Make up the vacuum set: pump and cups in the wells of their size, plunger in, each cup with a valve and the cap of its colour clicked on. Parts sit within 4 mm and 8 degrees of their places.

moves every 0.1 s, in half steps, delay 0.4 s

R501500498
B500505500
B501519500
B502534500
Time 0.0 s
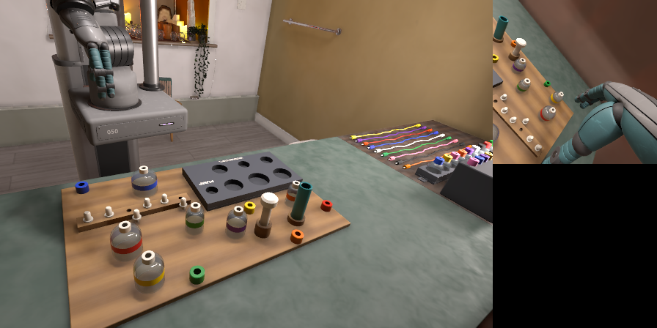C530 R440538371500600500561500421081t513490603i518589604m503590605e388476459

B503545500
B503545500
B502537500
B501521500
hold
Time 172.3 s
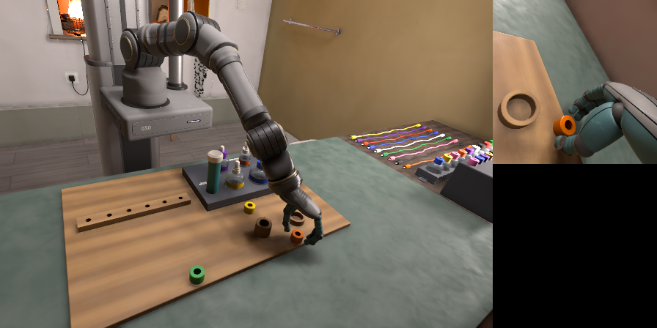C530 R542601358500600500588500453035t512515604i517563605m503563605e474519423

Rt500505500i500495500m500495500
Rt500511500i500490500m500489500
Rt500511500i500489500m500488500
Rt500501500i500499500m500499500
Rt501507498i500497499m500500499
Rt502515495i500493497m500499498
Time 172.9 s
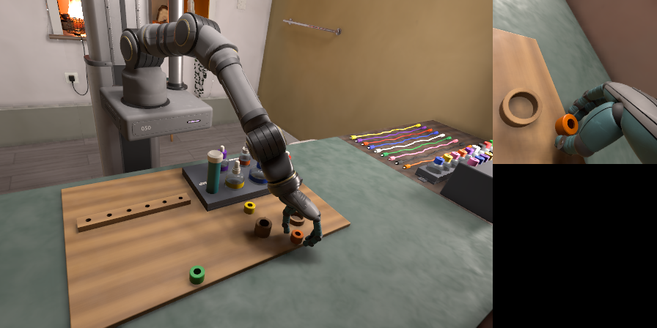C530 R542601358500600500588500453031t512517604i517561605m503561605e474520423

Rt502519494i500489497m500495498
hold
R498486501t502517495i499487496m501493498
R494462509i499486496e502468517
R485434527500496500500
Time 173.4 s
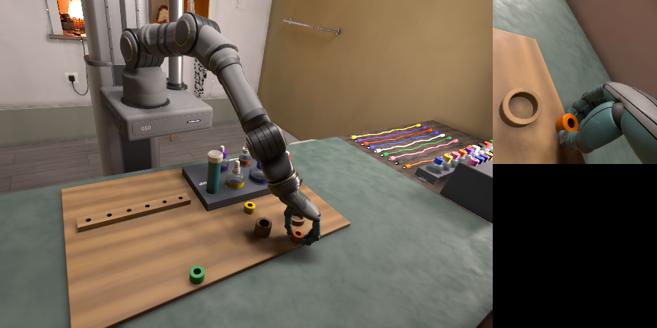C530 R542601358500600500588500453020t513524604i518557605m503556605e473520423

R471416555500490500500
R460410583500484500500
R450416605502482501500
R443426617501480502500
R438436626501478502500
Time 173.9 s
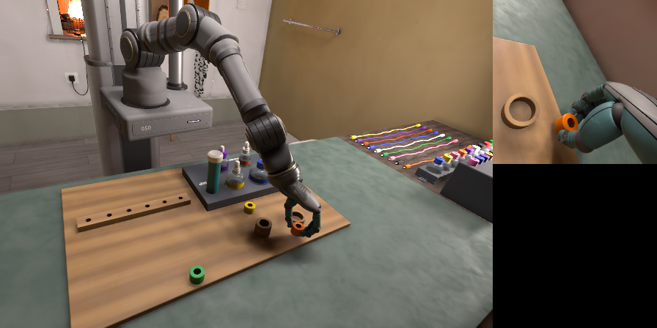C530 R541595360500600500589499454019t513524604i518556605m504555605e473516425

R437444630502476501500
R435452632502476501500
R434460634502474501500
R434468636501474502500
R432478635501474502500
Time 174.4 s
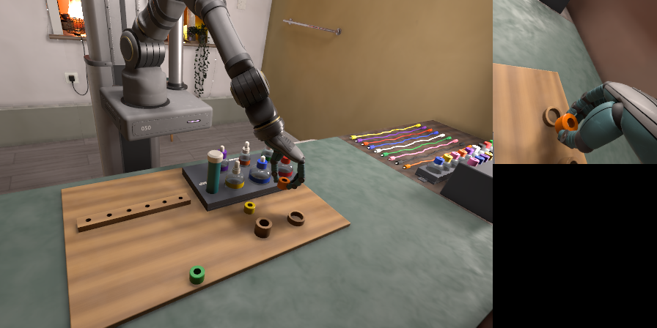C530 R531580381500600499594499465019t513524604i518556605m504555605e463493435

R434488636501474502500
R440504621502478501500
R453522593502484501500
R468530560502488501500
R482524530
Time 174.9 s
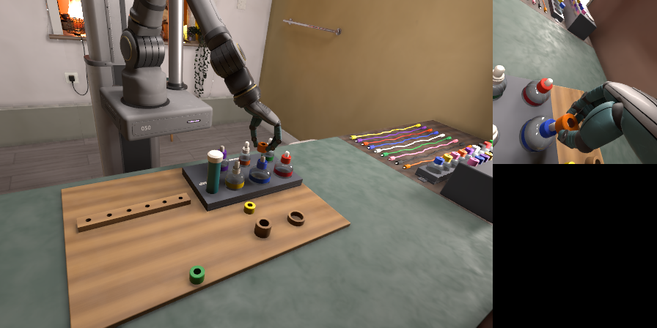C530 R519573407500600500598500481019t513524604i518556605m504555605e447478447

hold
hold
R500502500499500502500
hold
R500500500
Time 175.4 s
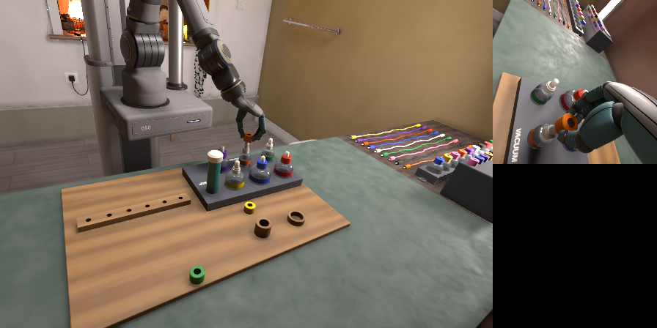C530 R511577422500600500600500490019t513524604i518556605m504555605e440475454

hold
hold
R499502498
R499506498
R499512496
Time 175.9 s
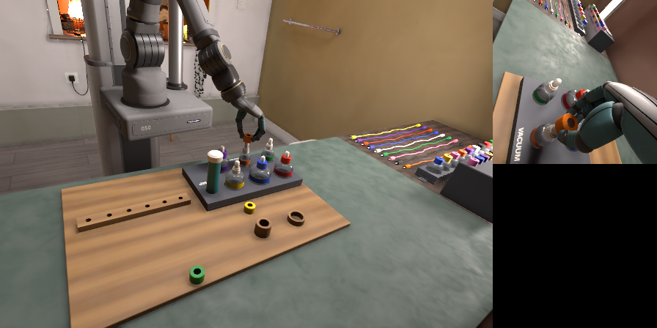C530 R511577422499600500600501491019t513524604i518556605m504555605e440475454

R499514496
R501516498
R501514498
R500516500
R498516499
R498516499
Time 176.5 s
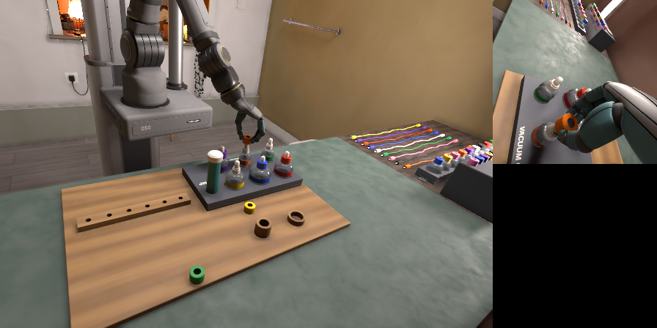C530 R511579422499600500600501491019t513524604i518556605m504555605e441475453

R501514498
R501514498
R501514498
R499516498
R499516498
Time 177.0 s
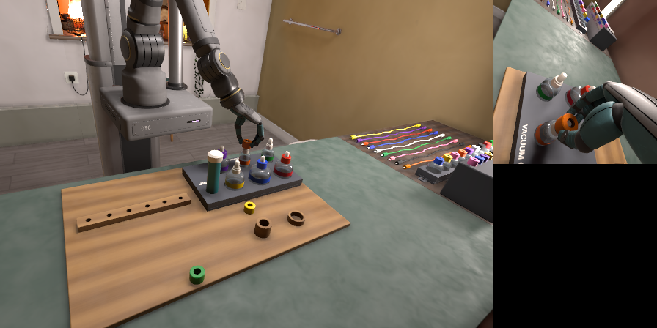C530 R511582422499600500600501491019t513524604i518556605m504555605e443476451

R498514499
R500510500
hold
hold
hold
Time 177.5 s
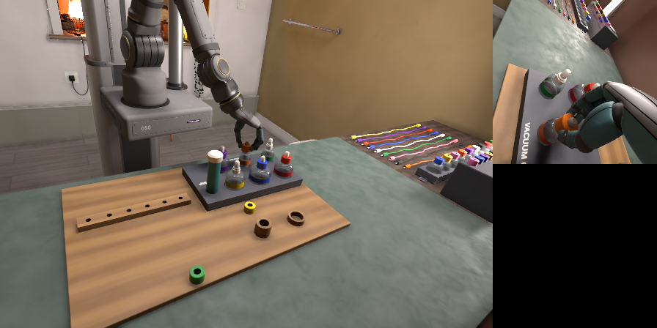C530 R511585422499600500600501491019t513524604i518556605m504555605e444477449

hold
R501500498
hold
hold
hold
hold
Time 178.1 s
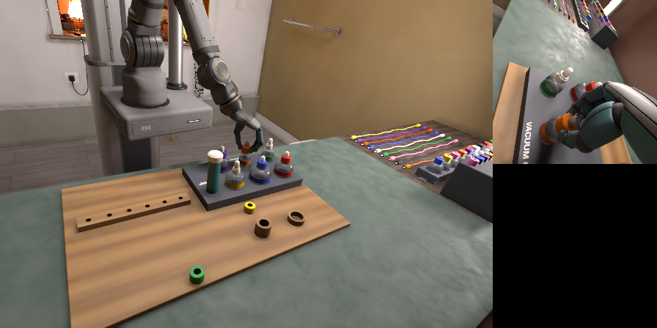C530 R511586422500600500600500491019t513524604i518556605m504554605e445477449

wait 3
Rt502516496i499489497m500496499
R500502500501498498500t501507499i500495499m500498500
Rt500499500i500501500m500501500
Ri500501500
R500502500500498500500t500499500i500502500m500502500
R500498500500496500500t500498500i500502500m500503500
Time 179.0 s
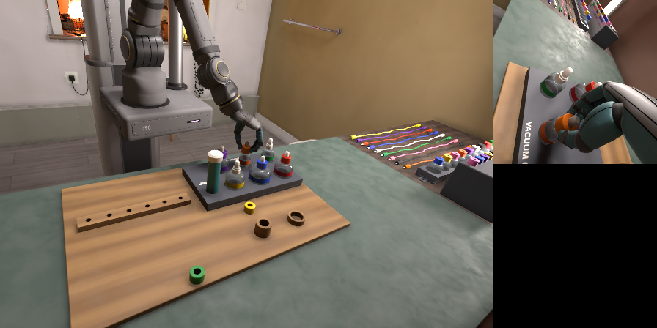C530 R511586422500600500600500491019t513523604i518556605m504555605e445477449

R500484500i500503500m500503500
R500470500
R500470500t500498500i500501500m500502500
R498480499
hold
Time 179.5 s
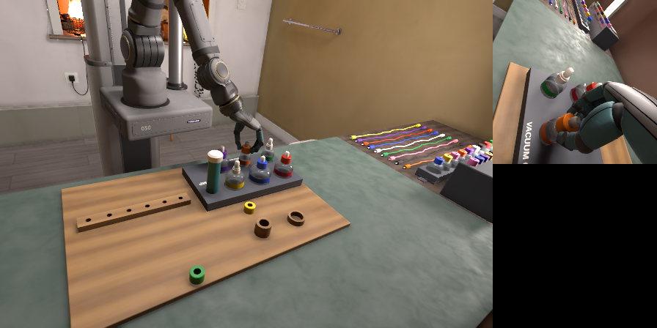C530 R511586422500600500600500492025t513521604i518559605m504557605e445477448

Rm500501500
hold
hold
R501498498t500506500i500495500m500494500
R501496498t500511500i500489500m500489500
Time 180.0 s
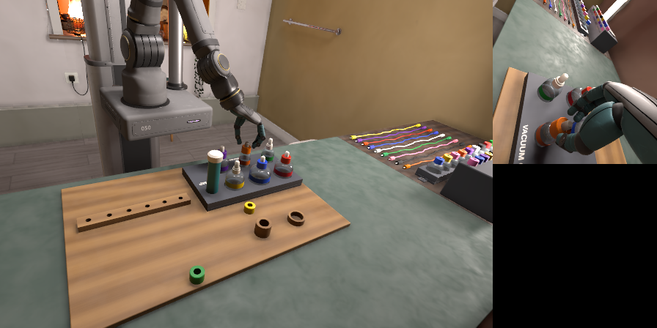C530 R511582422500600500600500493028t512519604i518560605m504560605e443476451

Rt500503500i500499500m500499500
Rt501507498i500496499m500499499
R500500500t500502500i500497500m500497500
R500504500m500495500
R500510500t500501501i500496500
R499514498t500503500i500497500m500496500
R499518498t500503499i500497499m500499499
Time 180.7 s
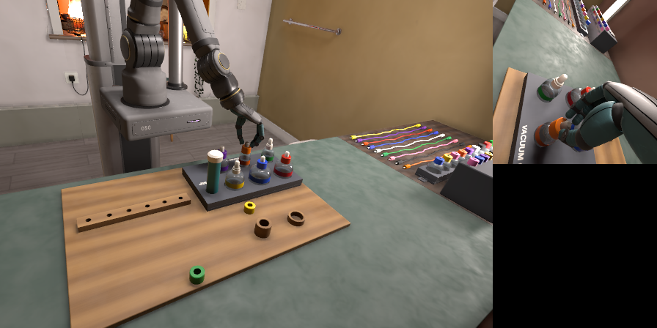C530 R511581422500600500600500493017t512525604i518555605m504555605e443476451

R498522499t501506498i500496499m500498499
R498528499
R497532497t501508498i499495499
R497532497t501509498m500499500
R497530497t501511497i499495499m500499500
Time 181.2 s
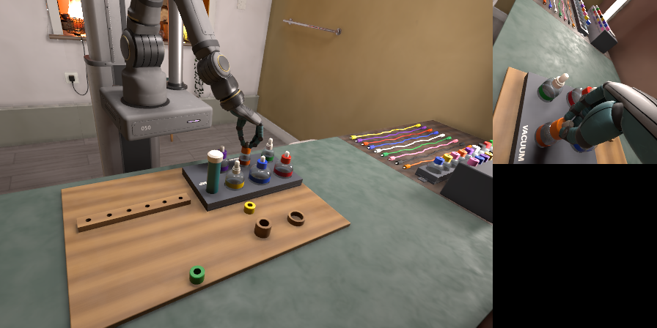C530 R511582422501600500600499493009t513528605i518549605m504549605e443476450

R497516497
R497502497
R497500497
R497500497
Rt502511497i500495499m500498500
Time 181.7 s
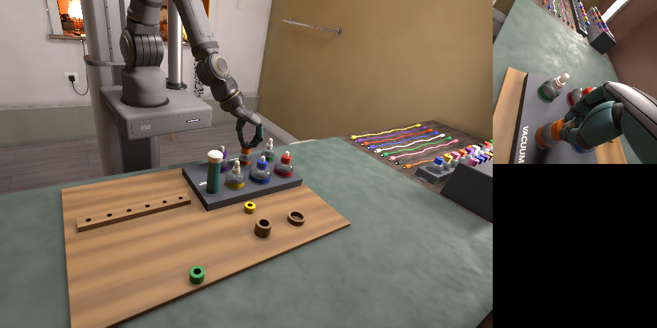C530 R512583422502600500600498493009t512527604i517548604m504548604e444477449

Ri500494498
Rm500497499
Ri500493497
Rt501507498i500495498m500498499
Rt500502500i500499500m500499500
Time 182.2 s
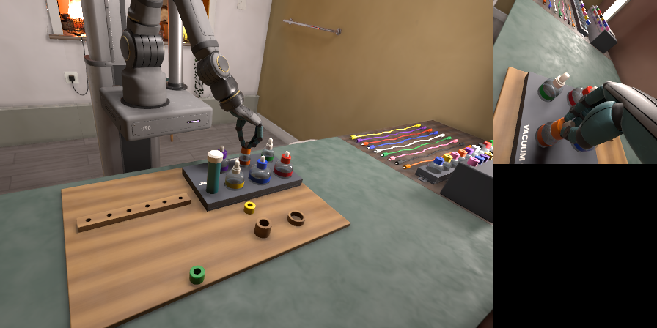C530 R511583422501600500600499493006t512529604i517548605m504548604e443476450

Rt500499500i500501500m500501500
Rt500499500i500502501m500502501
R501496498500502500500t500498499i500503500m500503500
R501474498500504500500i500504500m500504500
R500452494500508500500t500494500i500508500m500507500
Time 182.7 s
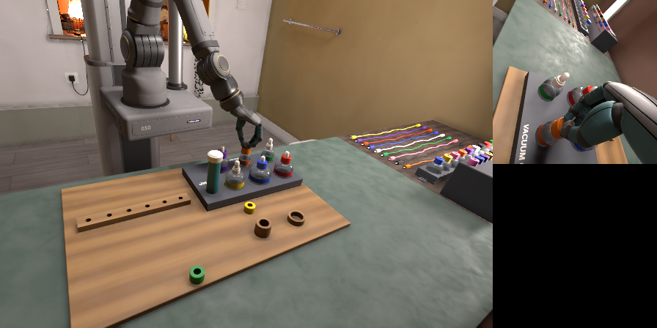C530 R511583422500600500600500493005t512529604i518547605m504547604e443476450

R501446482500518500500t501489500i500513500m500512500
R502456468500532500500t501489501i500512501m500512501
R505474458500544500500
R506490452500550500500
R505500450500552500500
